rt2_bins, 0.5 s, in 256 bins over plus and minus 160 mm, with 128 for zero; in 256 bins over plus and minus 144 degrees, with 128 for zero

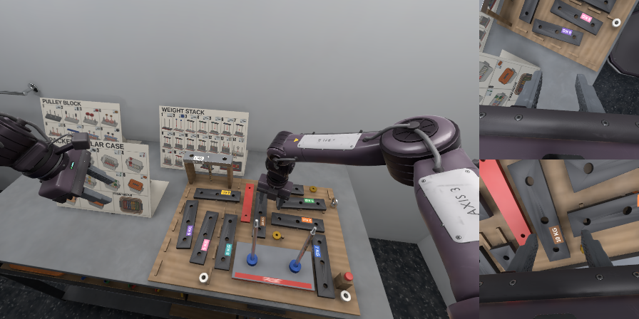R 564 -150 109, -1 6 -100, -41 -91 -5, 58. L 469 294 357, 21 -32 -92, -97 -15 -17, 45. Base. Camera 139 -4 760, 71 -5 -70, -7 -100 0

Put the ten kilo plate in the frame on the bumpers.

0 140 146 96 125 128 138 121 128 128 128 128 128 128 152 128 128 128
